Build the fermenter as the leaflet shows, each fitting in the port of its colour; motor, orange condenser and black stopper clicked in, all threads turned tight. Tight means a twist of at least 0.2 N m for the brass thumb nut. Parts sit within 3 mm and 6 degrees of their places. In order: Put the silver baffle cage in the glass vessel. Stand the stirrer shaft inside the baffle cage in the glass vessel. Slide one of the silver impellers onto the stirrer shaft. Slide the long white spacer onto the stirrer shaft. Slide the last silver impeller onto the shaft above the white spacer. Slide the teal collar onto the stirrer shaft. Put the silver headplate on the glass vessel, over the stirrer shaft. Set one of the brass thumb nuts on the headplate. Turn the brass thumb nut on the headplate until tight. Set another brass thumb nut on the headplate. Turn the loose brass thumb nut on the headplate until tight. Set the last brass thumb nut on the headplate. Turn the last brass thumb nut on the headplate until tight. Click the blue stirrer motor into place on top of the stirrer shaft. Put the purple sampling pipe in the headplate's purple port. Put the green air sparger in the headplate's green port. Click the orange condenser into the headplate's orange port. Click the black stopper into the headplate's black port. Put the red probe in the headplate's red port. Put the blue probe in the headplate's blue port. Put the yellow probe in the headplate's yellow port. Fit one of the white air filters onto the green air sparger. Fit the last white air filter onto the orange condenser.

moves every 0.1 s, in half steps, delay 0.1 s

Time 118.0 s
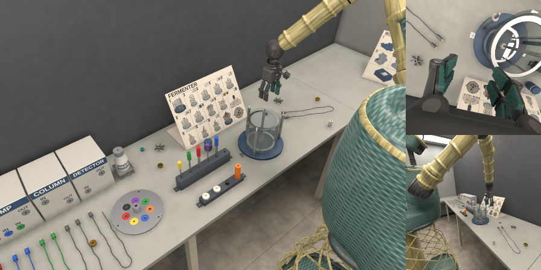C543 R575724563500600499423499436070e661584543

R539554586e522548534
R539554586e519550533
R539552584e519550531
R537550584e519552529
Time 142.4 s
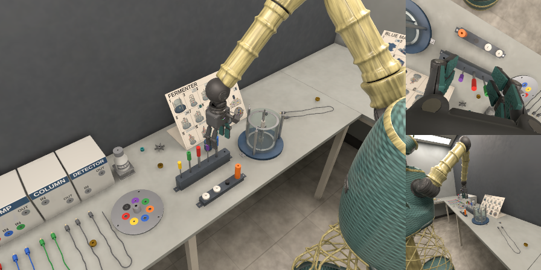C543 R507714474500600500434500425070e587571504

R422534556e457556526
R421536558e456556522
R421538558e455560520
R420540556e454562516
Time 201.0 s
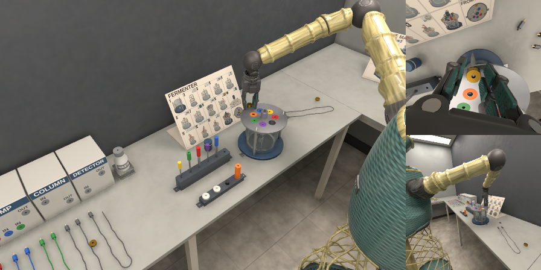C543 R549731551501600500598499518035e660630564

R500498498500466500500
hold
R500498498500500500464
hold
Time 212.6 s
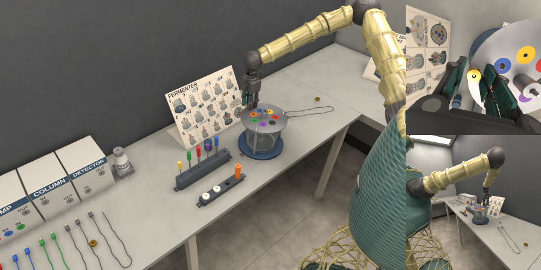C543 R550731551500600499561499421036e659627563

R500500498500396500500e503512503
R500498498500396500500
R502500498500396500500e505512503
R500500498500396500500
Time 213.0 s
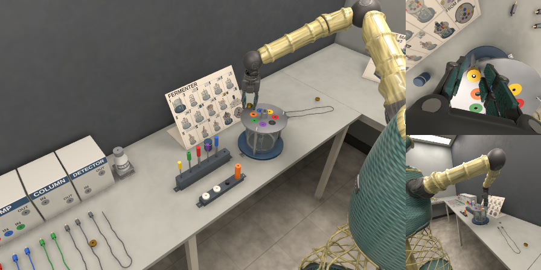C543 R549731551500600500599500488036e660629564

R500500500500406500500e505512503
R500498498500446500500
R500498498500482500500
R500498498
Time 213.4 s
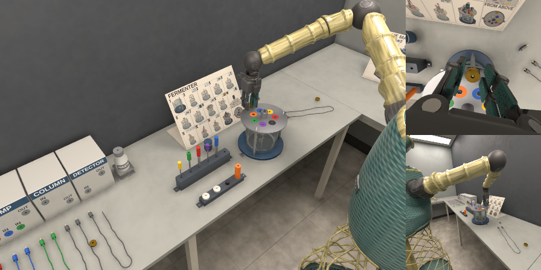C543 R550731552500600500587500549036e661631564

R500498498500502500464
hold
hold
hold
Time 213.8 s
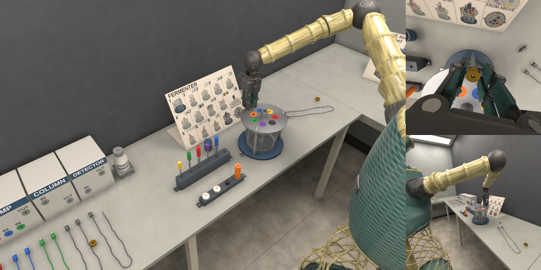C543 R549731551500600500587500550024e661631564

R500500500500510500500
R500500500500548500500
R500500500500586500500e498494498
R500500500502600500500
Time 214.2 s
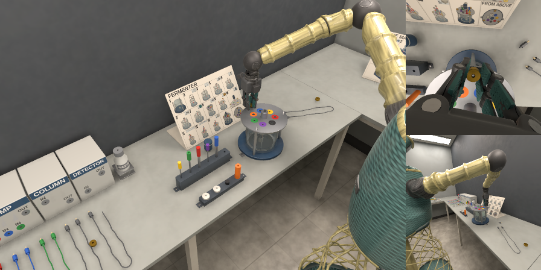C543 R549731551500600500593500535022e661630564

R500500500502602500500e495490497
R500500500500604500500
R500500500500604500500e495490497
R500500500502604500500
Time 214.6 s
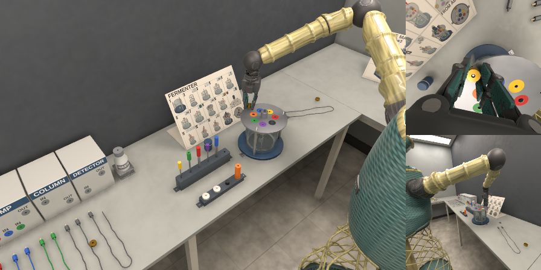C543 R550731551500600500591500460022e660628563

R498500500502604500500e493486495
R498498500502604500500
R498498500502604500500e497486497
R498498500502604500500
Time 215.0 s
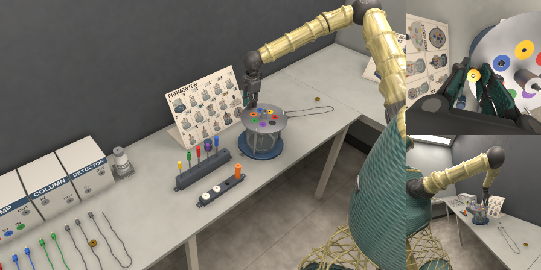C543 R550731551500600499535499406022e659625563

R498498500502604500500e495482495
R498498502502604502500
R498498502502604502500e494480493
R498498502502604500500
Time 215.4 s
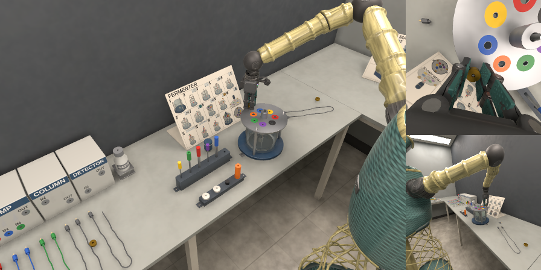C543 R550731551500600499458499409022e658622562

R498498502502604500500e488476490
R498498502502604500500
R498498502502604500500e485472489
R498498502502604500500e485472489
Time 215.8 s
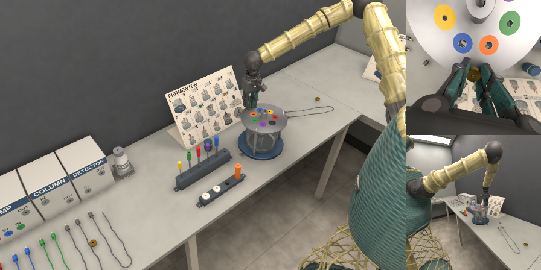C543 R550731551499600499406499466022e655617560

R499498504502604500500e482468485
R499498504502604500500e480466484
R501498504502594500500
R501498504502556500500e487478488
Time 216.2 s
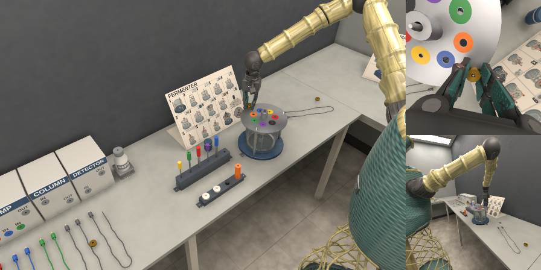C543 R549731551499600499410499544022e652611557

hold
hold
R501498504502500498513
hold
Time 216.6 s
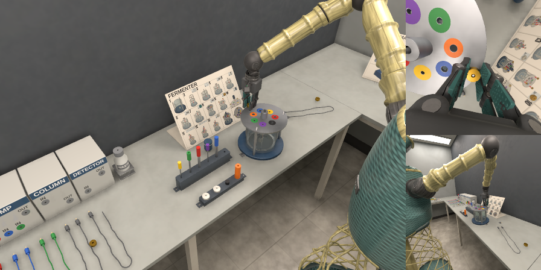C543 R549731551499600499424500564022e651608556

R500498500502498500500
hold
hold
R500498498500472500500
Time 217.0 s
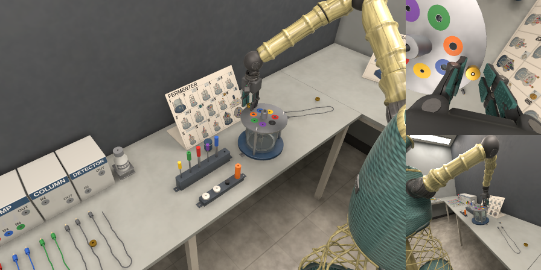C543 R550731552500600500423500564035e650608556

R500498498500430500500e515526513
R500500500500404500500
R502500500500398500500e518534515
R500500498500396500500e518534515
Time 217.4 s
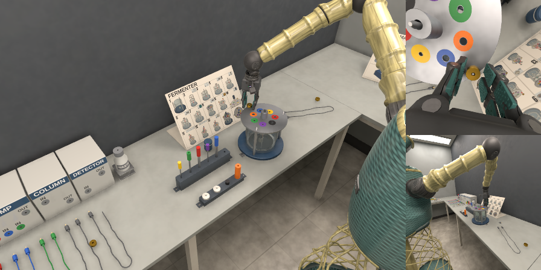C543 R550731552499600500403499525035e653612557

R500500498500396498500e513530513
R500498498500396500500
R500500498500396500500e508524508
R500498498500396500500
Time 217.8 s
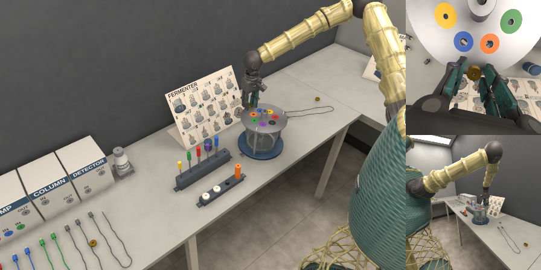C543 R549731552500600500414499448035e656618560

R500498498500396500500e506522507
R500498498500398500500
R500500498500398498500e506520507
R500500498500396498500
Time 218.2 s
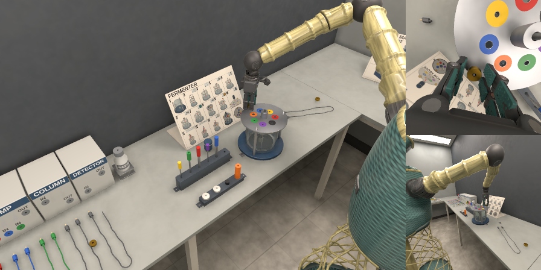C543 R549731552500600500477499403035e658623562

R500500498500396500500
R502498498500396500500e507516505
R502498498500396500500
R500500500498396500500e505516505
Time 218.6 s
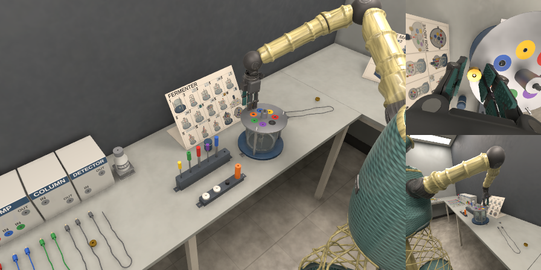C543 R549731551500600500553500415035e659626563

R498500498498396500500
R500500498500396500500e503514503
R502498498500398500500
R502498498500398500500e505512503
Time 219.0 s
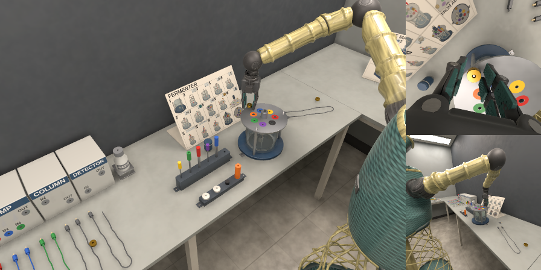C543 R549731552500600500598500479035e660629564

R498498498500396500500
R498500498500424500500
R500498498500466500500
hold
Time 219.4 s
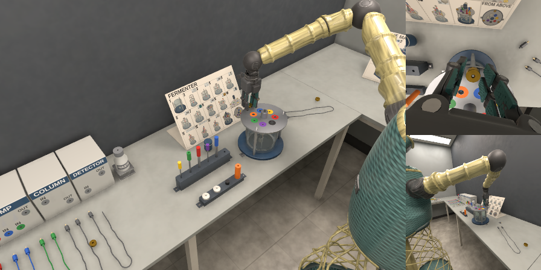C543 R549731552500600500588500547035e660630564

R502498498500500500465
R500500498
hold
R500500500
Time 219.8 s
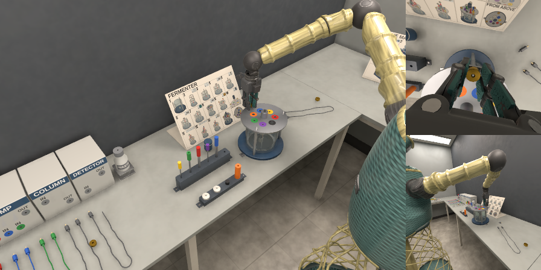C543 R549731551500600500586500550023e661630564

hold
R500500500500528500500e502504502
R500500500500570500500
R500500500502596500500e498494498
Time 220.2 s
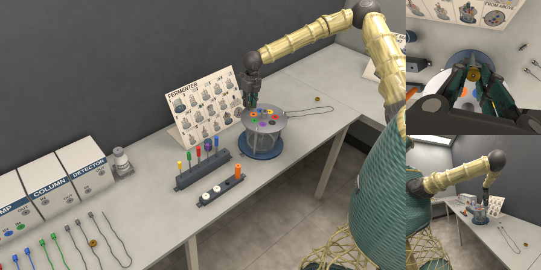C543 R549731551500600500590500543022e661631564

R500500500502604500500
R500500500502604500500
R500500500502604500500e495488497
R500498500502604500500
